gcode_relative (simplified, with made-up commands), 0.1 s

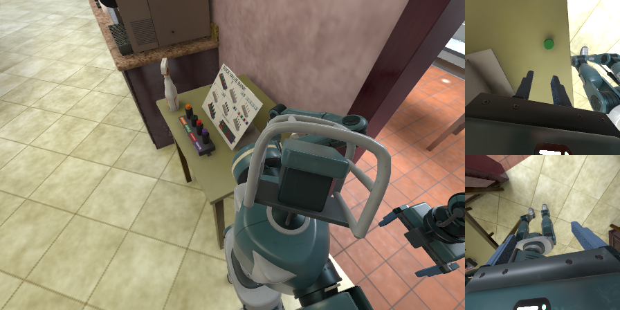R 279 -139 360, -1 0 -100, 0 -100 0, 110. L 229 448 104, -2 2 -100, -27 -96 -1, 36. Base. Camera -165 -163 907, 20 59 -78, 95 -30 1

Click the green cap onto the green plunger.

T2 G91 G1 X13.6 Y-5.3 Z-12.8 A-0.2 B-0.2 C1.2 S36.0
